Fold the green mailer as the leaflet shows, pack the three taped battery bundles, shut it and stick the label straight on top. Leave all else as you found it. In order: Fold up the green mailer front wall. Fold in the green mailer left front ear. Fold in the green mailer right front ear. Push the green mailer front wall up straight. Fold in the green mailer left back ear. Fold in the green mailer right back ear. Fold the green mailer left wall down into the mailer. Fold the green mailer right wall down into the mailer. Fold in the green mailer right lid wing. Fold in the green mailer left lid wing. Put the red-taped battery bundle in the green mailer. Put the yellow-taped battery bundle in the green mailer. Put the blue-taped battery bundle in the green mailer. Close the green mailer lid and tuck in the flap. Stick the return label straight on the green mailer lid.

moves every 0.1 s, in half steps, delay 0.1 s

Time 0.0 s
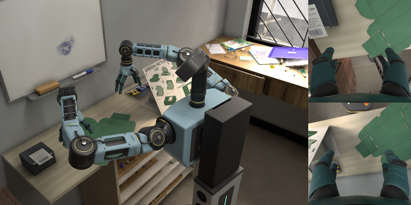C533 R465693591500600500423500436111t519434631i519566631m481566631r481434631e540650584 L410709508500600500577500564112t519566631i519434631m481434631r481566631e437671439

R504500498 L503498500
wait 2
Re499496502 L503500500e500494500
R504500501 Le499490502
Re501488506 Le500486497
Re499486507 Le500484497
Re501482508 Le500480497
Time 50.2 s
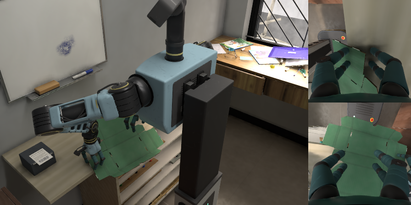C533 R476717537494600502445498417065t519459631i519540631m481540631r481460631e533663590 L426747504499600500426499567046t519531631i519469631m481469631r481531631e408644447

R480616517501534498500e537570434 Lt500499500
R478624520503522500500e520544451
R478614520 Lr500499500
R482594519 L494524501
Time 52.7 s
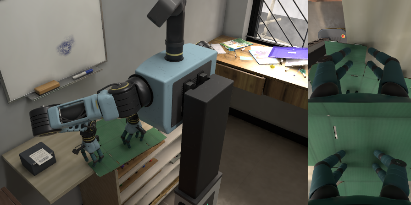C533 R472747541495600505427499432063t518460631i519540631m481540632r481460631e540679576 L426744504503600504426500568036t519526632i519473631m481477631r481526631e408642445

Ri500504500 L484506523530510470500i500505500r500494500
Rt500502500m500504500 L467506540527508473500t500498499i500503499m500503499r500497499
L470504561521506481500t500493498i500510497m500510497r500490497
L496504577513504487500t500499500i500503500m500501500r500499500e500514550
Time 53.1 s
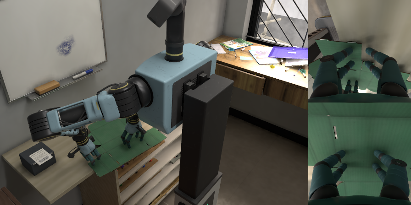C533 R472747541495600504427499432063t518460631i519540631m481540631r481460631e540679576 L424744508520596519430501572029t519521631i519476631m481480631r481521631e408643440

L523508572i500505500
Rm500505501r500502501 L540510539m500496501
L543510502i500502501
L542504475i500500502
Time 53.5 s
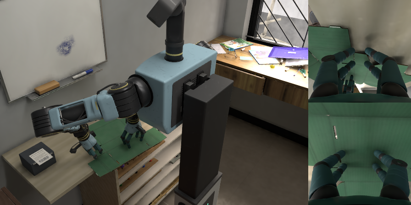C533 R471747541495600504427499432064t518460631i519540631m481540631r481460631e539679576 L427745517524595522431501573019t519520631i519484629m481481631r481520631e408644447

L541496464i500494503
Rt500501501 L545490465i500487505
L546486479i500489503
Ri500504501 L551484495i500495501
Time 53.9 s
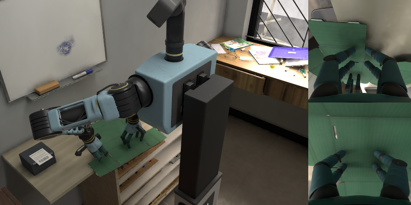C533 R471747541495600504427499432064t518460631i519540631m481540631r481459631e539679576 L434744512524594523431500573022t519520631i519482631m481480631r481520631e408643443

L550488508i500499500
L549492520i500501499
Rm500506501 L544496532
L535500542i500501499
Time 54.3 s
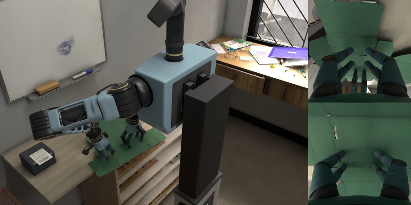C533 R471747541495600505427499432064t518460631i519541631m481540631r481459631e540679576 L443741513524594523431500573025t519520631i519479632m481480631r481520631e409644443

L527506549e505514551
L516512553
L507514548
L502510533
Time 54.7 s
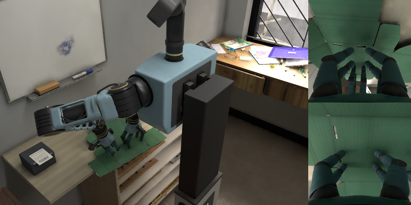C533 R471747541495600505427499432064t518460631i519541631m481540631r481459631e540679575 L447742520524594522431500573024t519520631i519480631m481480631r481520631e409646450

L496504499
Rt501500500 L490496450
L477496413
Ri500503500m500507501 L458504394498498499500
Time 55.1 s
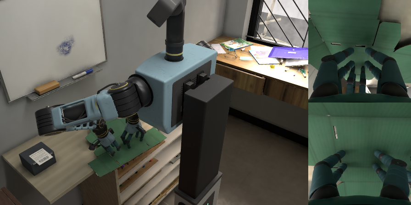C533 R471747541495600504427499432064t519460631i519541631m481540631r481460631e539679575 L447742518524594522431500573024t519520631i519480631m481480631r481520631e409647451

L450514398497490497500e501476412
L459518411492476494500
L480516424489464491500
L495512434488458490500
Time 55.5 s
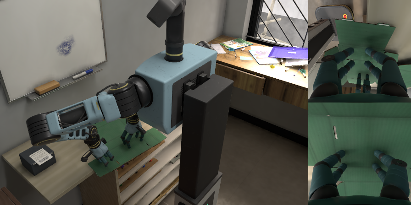C533 R471747541495600505427499432064t519460631i519541631m481540631r481459631e540679576 L440744502524594523426502567024t519520631i519480631m481480631r481520631e409643436

L505508441489454488500
L506508445487454487500
Rm500508502r500503502 L516508440487456487500
Rt500499501 L531508432488462490500
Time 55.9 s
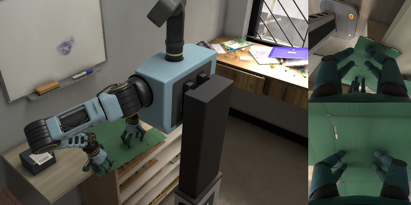C533 R471747541495600505427499432064t519460631i519541631m481540631r481459631e540679576 L441745492524594523412511546024t518520631i519480631m481480631r481520631e411642426

L553508443491470492500
Rt500499500i500502500m500508501 L575506479
Ri500499500 L568504518e499526523
Rt500502500i500497500m500501500r500504500 L535504542
